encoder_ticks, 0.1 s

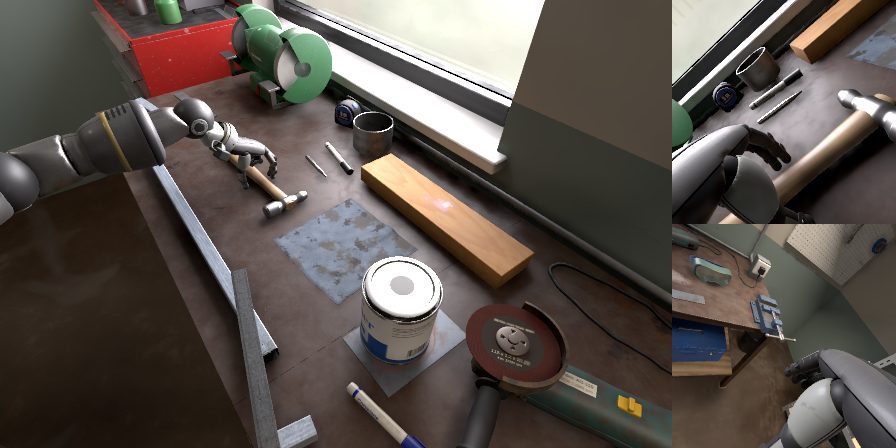R joints 101 74 -20 135 -92 107 -128, 528 -288 286, 0 0 -100, 100 0 0, 81, tips 13 -10 103, 18 89 104, 3 90 105, -11 90 102, -24 88 86. L joints -27 53 71 82 71 -55 9, 351 767 16, 3 -3 -100, -65 -76 0, 53, tips 13 -5 105, 20 -70 105, 5 -71 105, -9 -34 56, -18 -33 50. Torso joints 114. Camera 658 129 536, -14 70 -70, 98 18 -2
3199,2892,1823,3588,998,3267,589,81,13,-10,103,18,89,104,3,90,105,-11,90,102,-24,88,86,1735,2654,2859,2978,2854,1423,2148,53,13,-5,105,20,-70,105,5,-71,105,-9,-34,56,-18,-33,50,114

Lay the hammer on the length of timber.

3199,2892,1823,3588,998,3267,589,81,13,-10,103,18,89,104,3,90,105,-11,90,102,-24,88,86,1739,2655,2854,2975,2853,1427,2148,43,13,-16,104,20,-63,105,5,-64,104,-9,-34,54,-18,-33,49,114
